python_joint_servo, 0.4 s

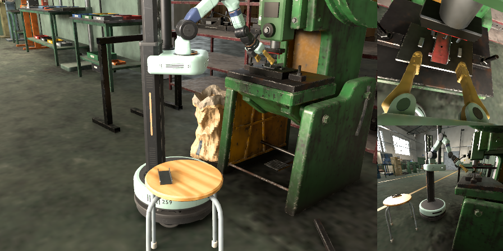R joints -25 37 119 -34 -28 17, 422 232 747, 54 54 -65, 71 -70 0, 76. Torso joints 550. Camera 305 -1566 1046, -14 93 -35, 99 15 0
arm.servo_j([-0.431, 0.653, 2.073, -0.595, -0.492, 0.296])
arm.gripper.move(0.076)
torso.move(0.550)

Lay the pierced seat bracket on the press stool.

arm.servo_j([-0.469, 0.798, 1.857, -0.613, -0.429, 0.355])
